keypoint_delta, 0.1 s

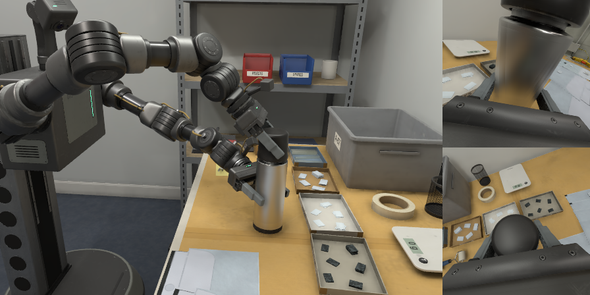R 144 298 805, 69 71 -15, -21 0 -98, 73. L 136 428 799, 56 21 -81, -82 0 -57, 74. Camera 1275, 1 35 94, 100 -2 0

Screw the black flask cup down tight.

R508501520500500429462501476 L501500499514500509486500491
